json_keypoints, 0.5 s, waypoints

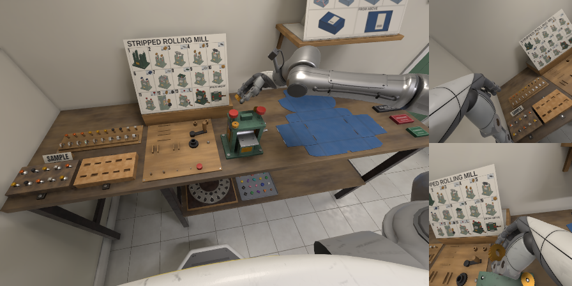R 648 -201 200, -9 71 -70, 95 -15 -26, 34, tips 14 25 134, 26 75 136, 6 75 135, -11 47 60. L 435 516 445, 0 0 -100, -100 0 0, 104, tips 9 10 133, 25 -112 135, 6 -113 135, -11 -113 131. Base. Head -9 51. Camera 129 -11 596, 61 -10 -78, -16 -99 0
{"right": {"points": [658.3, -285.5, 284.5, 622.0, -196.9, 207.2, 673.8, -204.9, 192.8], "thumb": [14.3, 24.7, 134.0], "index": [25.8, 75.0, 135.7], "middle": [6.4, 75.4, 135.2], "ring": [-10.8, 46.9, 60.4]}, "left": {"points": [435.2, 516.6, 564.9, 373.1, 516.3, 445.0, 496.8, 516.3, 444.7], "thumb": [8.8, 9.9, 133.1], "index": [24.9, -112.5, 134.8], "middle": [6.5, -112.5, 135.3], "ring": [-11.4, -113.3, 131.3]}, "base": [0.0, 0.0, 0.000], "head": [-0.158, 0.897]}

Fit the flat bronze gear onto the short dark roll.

{"right": {"points": [601.5, -428.3, 235.1, 578.3, -309.7, 222.0, 613.8, -311.2, 204.8], "thumb": [14.3, 45.7, 128.0], "index": [24.2, 63.6, 133.2], "middle": [6.1, 66.1, 132.3], "ring": [-10.8, 46.2, 60.8]}, "left": {"points": [434.9, 516.5, 565.6, 372.8, 516.2, 445.7, 496.5, 516.2, 445.4]}, "base": [0.1, 0.0, 0.000]}
